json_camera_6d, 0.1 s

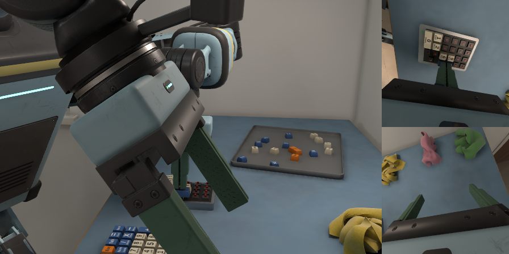R 25 73 294, 55 82 15, -15 28 -95, 110. L -20 100 769, -1 96 28, 99 4 -10, 2. Base. Camera 363, 1 -96 -28
{"right": {"position": [0.025, 0.073, 0.294], "rotation": [0.819, -0.502, -0.276, -0.151, 0.275, -0.949], "gripper": 0.110}, "left": {"position": [-0.020, 0.100, 0.769], "rotation": [0.107, -0.280, 0.954, 0.994, 0.039, -0.100], "gripper": 0.002}, "base": [0.000, 0.000, 0.000]}

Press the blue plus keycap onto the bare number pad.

{"right": {"position": [0.025, 0.073, 0.294], "rotation": [0.819, -0.502, -0.276, -0.151, 0.275, -0.949], "gripper": 0.110}, "left": {"position": [-0.020, 0.100, 0.769], "rotation": [0.108, -0.280, 0.954, 0.994, 0.039, -0.101], "gripper": 0.000}, "base": [0.000, 0.000, 0.000]}
